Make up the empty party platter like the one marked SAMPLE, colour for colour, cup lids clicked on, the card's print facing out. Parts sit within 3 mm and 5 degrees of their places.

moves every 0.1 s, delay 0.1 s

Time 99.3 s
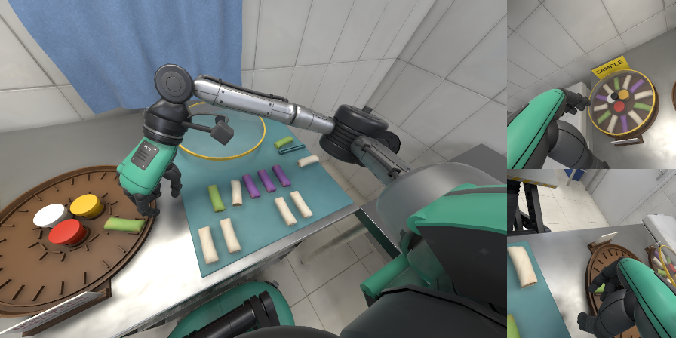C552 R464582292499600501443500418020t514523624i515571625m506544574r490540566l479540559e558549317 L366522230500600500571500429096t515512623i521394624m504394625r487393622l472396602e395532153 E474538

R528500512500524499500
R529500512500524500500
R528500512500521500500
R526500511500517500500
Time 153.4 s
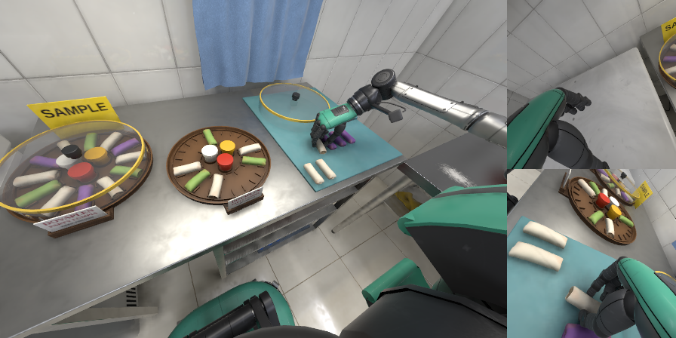C551 R567592356500600500401500487011t515527624i515563625m507543574r490540566l479539559e615532284 L366522230500600500571500429096t515512623i521394624m504394625r487393622l472396602e395532153 E474538

Rm500500497r500500497l501500497
Rm500500497r500500497
R500501500t502513497m500500497r500500497l501501498
Rm500500497r500500497l500500498
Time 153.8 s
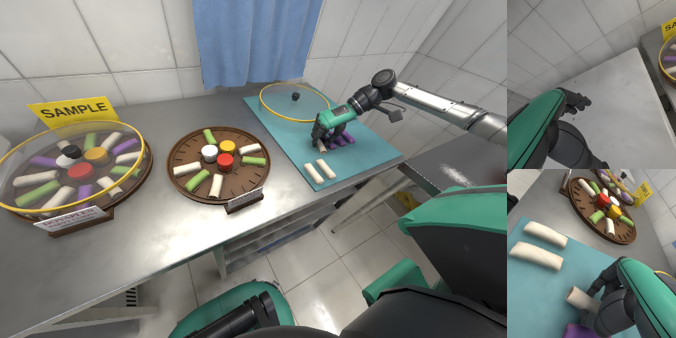C551 R567592356500600500401500487010t515528624i515562625m507543570r490540562l479539556e615532284 L366522230500600500571500429096t515512623i521394624m504394625r487393622l472396602e395532153 E474538

hold
R500499500i502488496m500500497r500501497l500500498
R500491499
R498481498m500500497r500501498l500501498
R491477494500498500500
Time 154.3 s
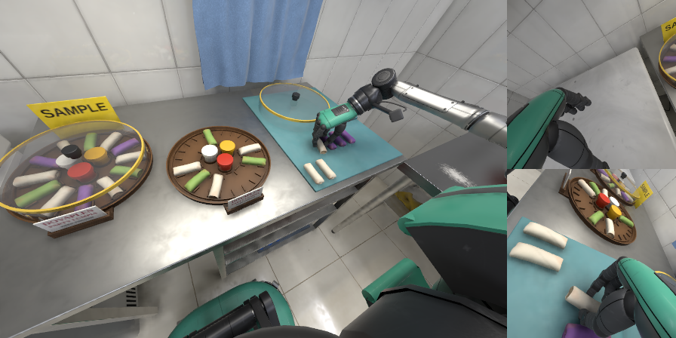C551 R567590356500600500401500487010t515528624i515562625m507544566r490541558l479540553e615532284 L366522230500600500571500429096t515512623i521394624m504394625r487393622l472396602e395532153 E474538

R482479489500495500500m500501498r499501498l500501499
R471485483500491499500
R462492478500486499500
R454496473499481500500r500502499l500501499
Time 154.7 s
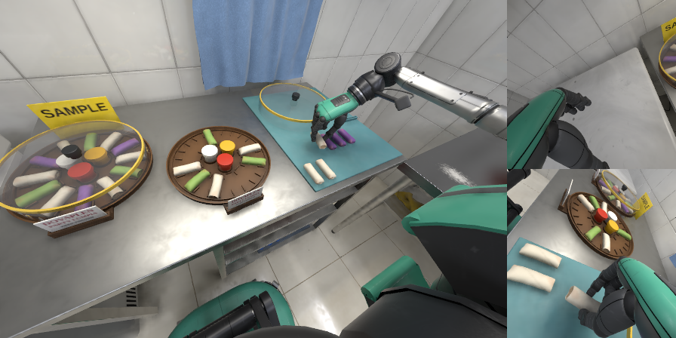C551 R559582352501600500402501480010t515528624i515562625m507544563r490542556l478541552e615531284 L366522230500600500571500429096t515512623i521394624m504394625r487393622l472396602e395532153 E474538

R449497470499477501500
R448499470500474501500
R449502470500474500500
R449504470500475500500e475508528
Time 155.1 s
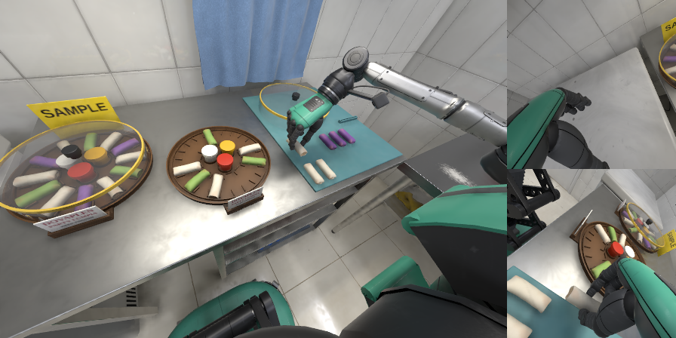C551 R538581339500600501414501449010t515528624i515562625m507544563r490543556l478542551e610534291 L366522230500600500571500429096t515512623i521394624m504394625r487393622l472396602e395532153 E474538

R450505471500477500500
R455505474500481501500
R462506477499486501500
R472505483499491500500
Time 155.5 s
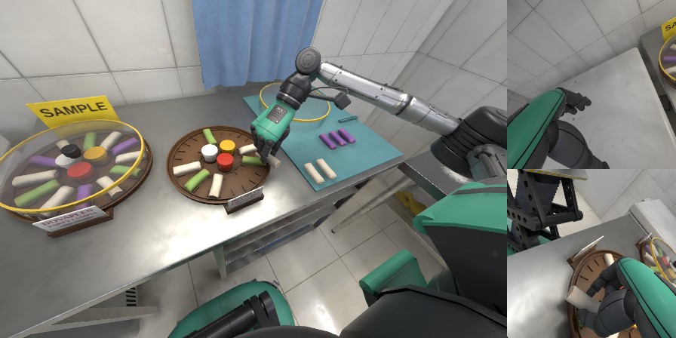C552 R517583327501600501436501423010t515528624i515562625m507544563r490543556l478542551e599538303 L366522230500600500571500429096t515512623i521394624m504394625r487393622l472396602e395532153 E474538

R480504488500494500500
R490502494
R497501498
hold
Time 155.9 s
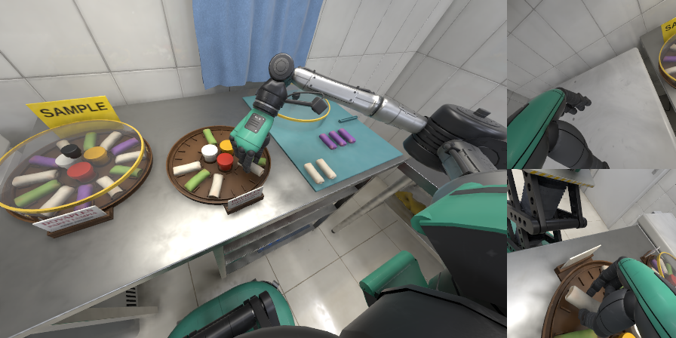C552 R507585322501600500444501417010t515528624i515563625m507544563r490543556l478542551e592540307 L366522230500600500571500429096t515512623i521394624m504394625r487393622l472396602e395532153 E474538

hold
R500505500500501501500
R500510500
R500512499500501500500
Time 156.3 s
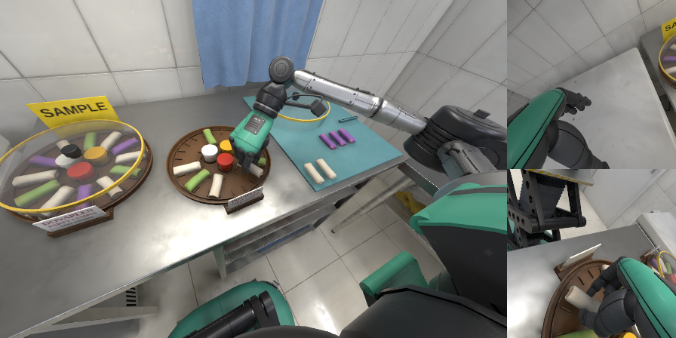C552 R507586322500600501443500418010t515528624i515563625m507544563r490543556l478542551e592541307 L366522230500600500571500429096t515512623i521394624m504394625r487393622l472396602e395532153 E474538

R500511500
R500508500
R500506500t501510497i502491497
R500504500t500503499i500497499
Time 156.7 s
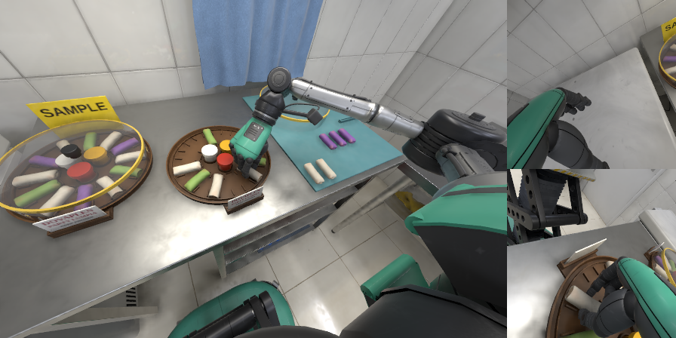C552 R507591322500600500443500418010t515528624i515563625m507544563r490543556l478542551e592542307 L366522230500600500571500429096t515512623i521394624m504394625r487393622l472396602e395532153 E474538

R500503500t500499500i500501500
Rt500498500
R501500500t500498500i500501500
Rt500498500i500502500
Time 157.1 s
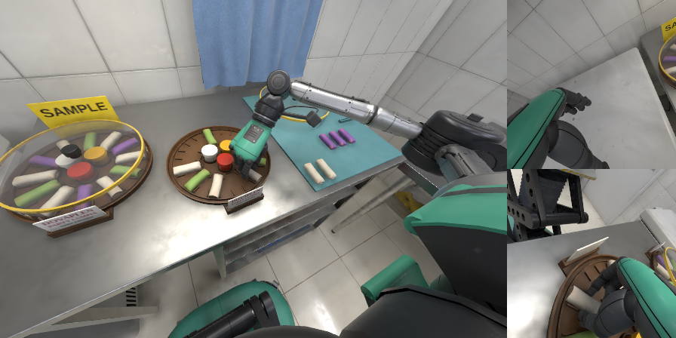C552 R507592322500600501443500418014t515526624i515564625m507544563r490543556l478542551e592543307 L366522230500600500571500429096t515512623i521394624m504394625r487393622l472396602e395532153 E474538

Rt500497500i500504500
Rt500498500i500504500
Rt501500500i500504500
R500498500
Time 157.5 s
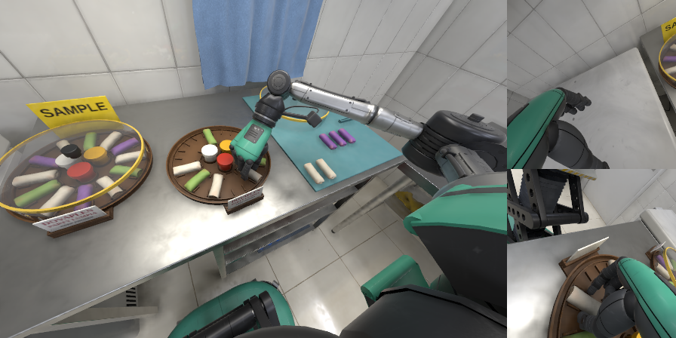C552 R507592322500600501443500418018t515524624i515568625m507544563r490543556l478542551e592543307 L366522230500600500571500429096t515512623i521394624m504394625r487393622l472396602e395532153 E474538

R500490500
R501482500500501500500t499500500m500499503r500498502l500499502
R508480501500502500500m499500506r500499504l500499503
R517483501500504500500t500498500i500502500m499500506r500498507l501498506
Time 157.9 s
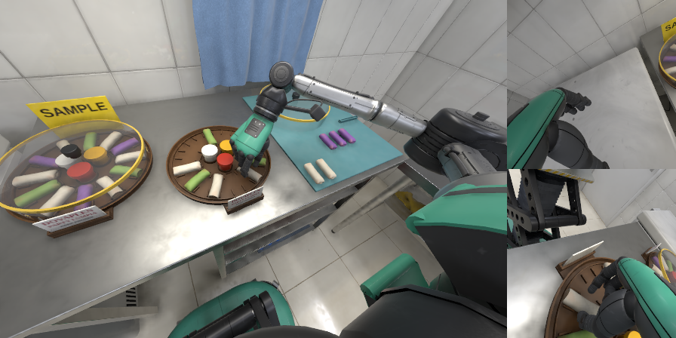C552 R508587322500600501442500419018t515524624i515570625m507544565r490542557l478541552e593542307 L366522230500600500571500429096t515512623i521394624m504394625r487393622l472396602e395532153 E474538

R527488502500507500500t500498500m500500506l501499504
R536494503500511500500m500499505r500500504l500500503
R544497504500516500500r500500502l500500502
R550498505500520500500m500500502r500500502
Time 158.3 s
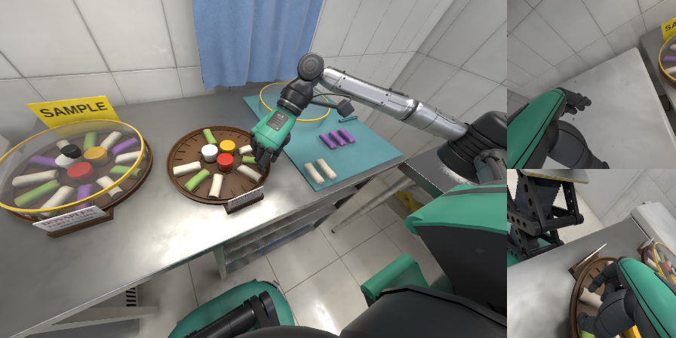C552 R521582323500600501432500427020t515522624i515572625m506543573r490541563l478540557e602538299 L366522230500600500571500429096t515512623i521394624m504394625r487393622l472396602e395532153 E474538

R552499505499521500500
R551499505499520500500r500500502l501500501
R545500504500517499500r500499501
R538500504500513499500r500499501
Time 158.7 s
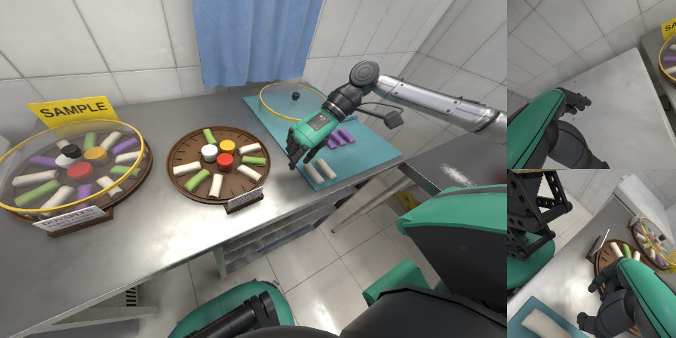C552 R543582325500600501413500451020t515522624i515572625m506543574r490541565l479540559e617529281 L366522230500600500571500429096t515512623i521394624m504394625r487393622l472396602e395532153 E474538

R529500503500508500500l500499501e509494478
R520500503500505500500
R510500501
hold
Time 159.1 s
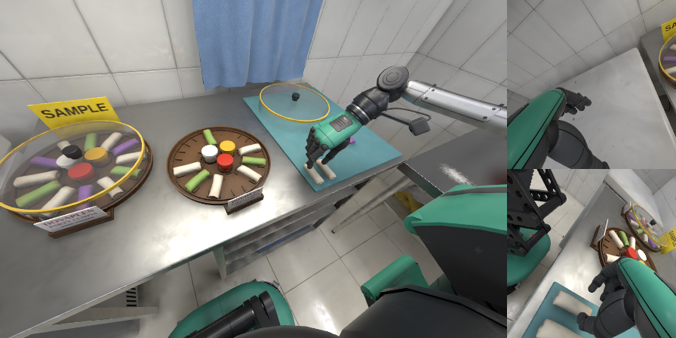C551 R554582327500600501408500461020t515522624i515572625m507543574r490540566l479539560e621526271 L365522230500600500571500429096t515512623i521394624m504394625r487393622l472396602e395532153 E474538

R500500500
hold
R500500500
R500505500
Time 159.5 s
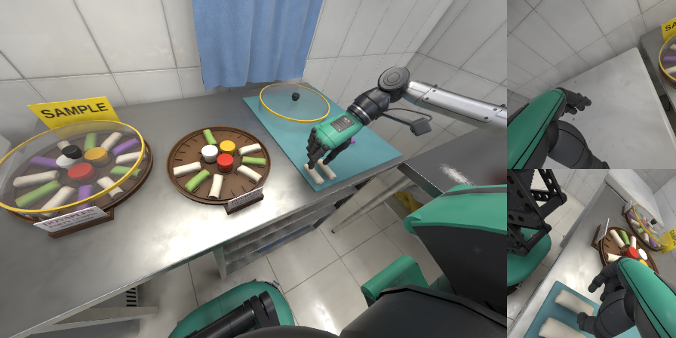C551 R554583326500600501408501461020t515522624i515572625m507543574r490540566l479539560e621526270 L366522230500600500571500429096t515512623i521394624m504394625r487393622l472396602e395532153 E474538

R499511499499501499500
R499514500
R499515500
R500513500
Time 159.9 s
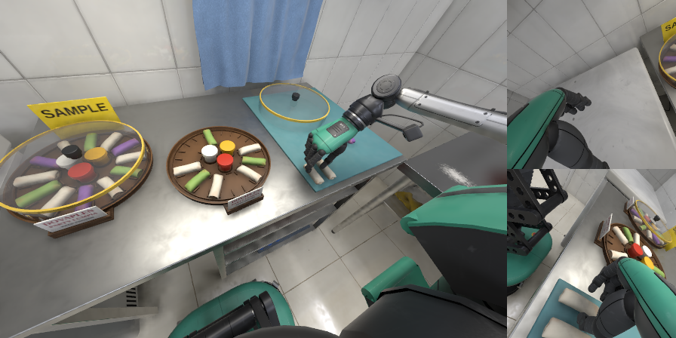C551 R554588326501600500408501461020t515522624i515572625m507543574r490540566l479539560e621526271 L366522230500600500571500429096t515512623i521394624m504394625r487393622l472396602e395532153 E474538

R500509500t500502500i500498500
R500506500t500504500i500496500
R500504500
Rt500503500i500496500
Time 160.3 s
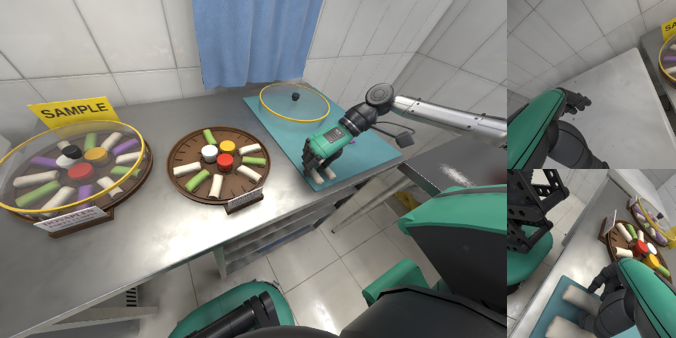C551 R554592326501600500408501461016t515526624i515569625m507543574r490540566l479539560e621527272 L366522230500600500571500429096t515512623i521394624m504394625r487393622l472396602e395532153 E474538

Rt500503500i500496500
Ri500496500
Rt500503500i500496500
Rt500503500i500495500
Rt500501500i500497499
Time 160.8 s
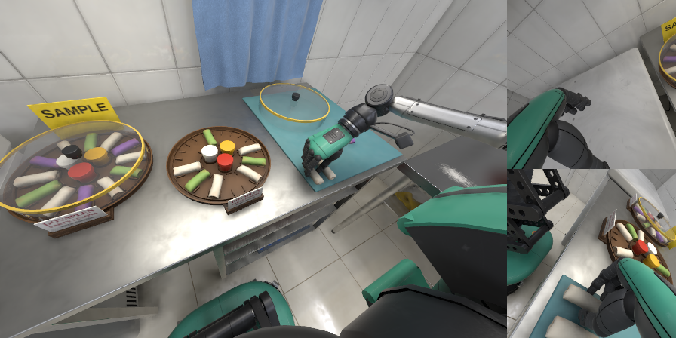C551 R554591326501600500408501461011t515528624i515565626m507543574r490540566l479539560e621527272 L366522230500600500571500429096t515512623i521394624m504394625r487393622l472396602e395532153 E474538

Rt500506499i501493498m500500499r500500498l500501498
R501501500t501512497i502488496m500500497r500500497l501500497
Rt501514496i502488496r500500497l501501497
Rt501514496i502486496m500500497r500500497l501501497
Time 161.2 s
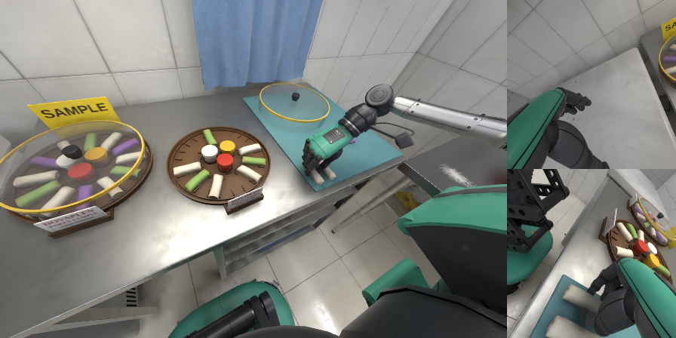C551 R554592326501600500408501461010t515529624i516564625m507543572r490540564l479539557e621526272 L366522230500600500571500429096t515512623i521394624m504394625r487393622l472396602e395532153 E474538

Rm500500497r500500497
Rm500500497r500500497l500500498
R500499500m500500497r500500497l500500498
R500491500
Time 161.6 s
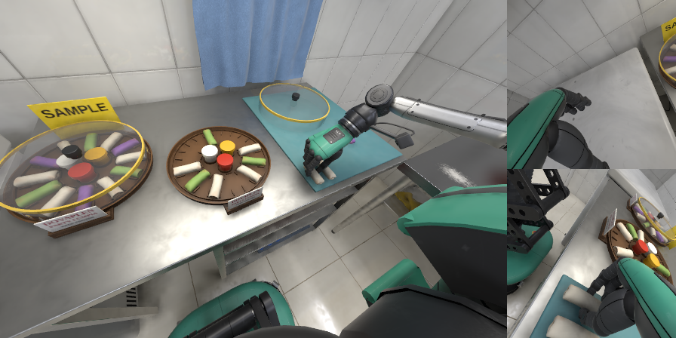C551 R554592326501600500408501461009t515529624i516563625m507544568r490540560l479540554e621526272 L366522230500600500571500429096t515512623i521394624m504394625r487393622l472396602e395532153 E474538

R498482500m500500497r500501497l500501498
R492477501
R483478503500498500500m500500497l500501498
R470482507500496500500
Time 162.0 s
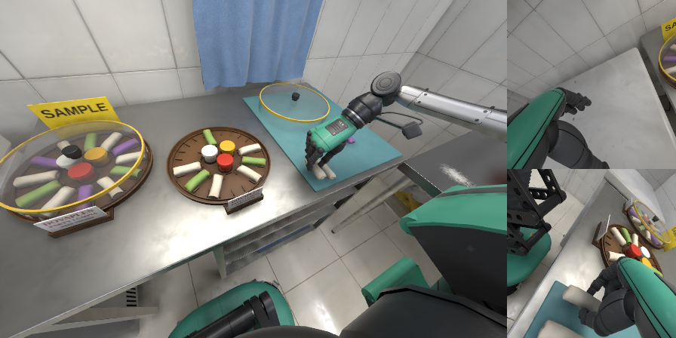C551 R552584327501600500408501461009t515529624i516563625m507544565r490541557l478541552e621526272 L365522230500600500571500429096t515512623i521394624m504394625r487393622l472396602e395532153 E474538

R459487510500494500500m500501498r499501499l500501499
R451490512500491500500
R445490513500489500500
R442490513500488500500r500502499
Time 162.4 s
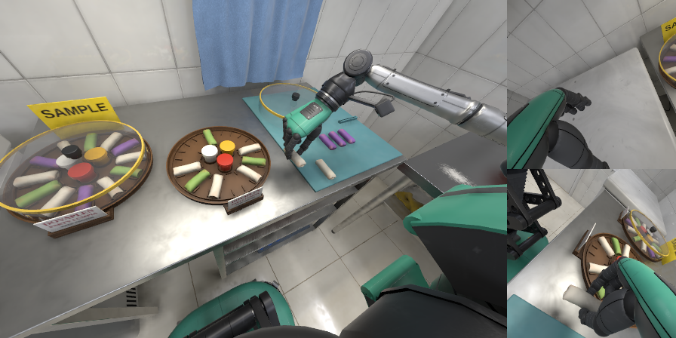C551 R533579331501600500413501451010t515529624i516563625m507545563r490541556l478542551e614531286 L366522230500600500571500429096t515512623i521394624m504394625r487393622l472396602e395532153 E474538

R441491514501487500500e453513547
R441494514501487500500e448509543
R441496514501487501500e443507538
R440499513500487501500e439506532
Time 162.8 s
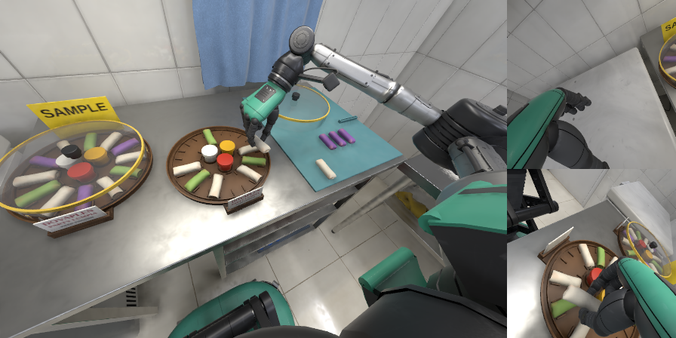C552 R508575337501600500423501436010t515529624i516563625m507545563r490543556l478542551e594537306 L366522230500600500571500429096t515512623i521394624m504394625r487393622l472396602e395532153 E474538

R440501514500487501500e435502526
R442507514501488500500
R444512513501489500500
R451517511501491501500
